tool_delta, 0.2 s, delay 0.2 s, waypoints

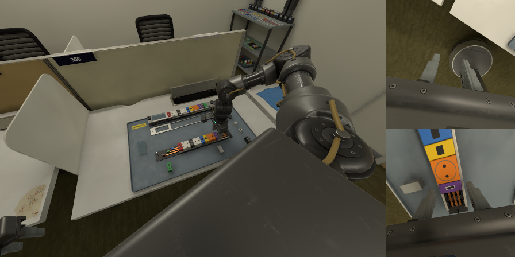R 139 621 437, 1 100 0, -34 0 94, 60. L -465 479 -31, 0 100 0, 81 0 59, 42. Base. Head -36 53. Camera 686, 0 80 60, 100 0 0

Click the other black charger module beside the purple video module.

R448474488499501499500 L500500500500500500500 B500500500
